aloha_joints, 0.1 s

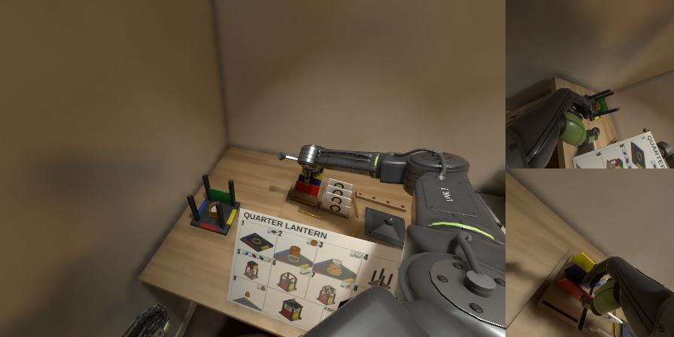R joints 69 66 -90 86 42 -70 85, 498 -508 107, -10 -8 -99, 62 -78 0, 21, tips 15 29 124, 24 64 126, 6 65 125, -10 40 66, -21 39 59. L joints -49 11 -4 125 118 -21 -12, 272 99 151, 42 -90 8, -88 -39 26, 26, tips 15 -27 124, 21 -67 125, 4 -67 126, -12 -68 122, -27 -70 109. Torso joints 464. Base. Camera 95 -40 680, 67 -34 -66, -45 -89 0
[-0.847, 0.191, -0.068, 2.180, 2.060, -0.374, -0.209, 0.27, 0.015, -0.027, 0.124, 0.021, -0.067, 0.125, 0.004, -0.067, 0.126, -0.012, -0.068, 0.122, -0.027, -0.070, 0.109, 1.196, 1.143, -1.575, 1.495, 0.731, -1.220, 1.483, 0.22, 0.015, 0.029, 0.124, 0.024, 0.064, 0.126, 0.006, 0.065, 0.125, -0.010, 0.040, 0.066, -0.021, 0.039, 0.059, 0.464, 0.000, 0.000, 0.000]

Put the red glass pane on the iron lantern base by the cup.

[-0.849, 0.194, -0.069, 2.184, 2.059, -0.371, -0.206, 0.27, 0.015, -0.027, 0.124, 0.021, -0.067, 0.126, 0.004, -0.067, 0.126, -0.012, -0.067, 0.122, -0.027, -0.070, 0.109, 1.184, 1.125, -1.606, 1.466, 0.721, -1.188, 1.514, 0.22, 0.014, 0.029, 0.124, 0.024, 0.064, 0.126, 0.006, 0.065, 0.125, -0.010, 0.041, 0.066, -0.021, 0.039, 0.059, 0.462, 0.000, 0.000, 0.000]
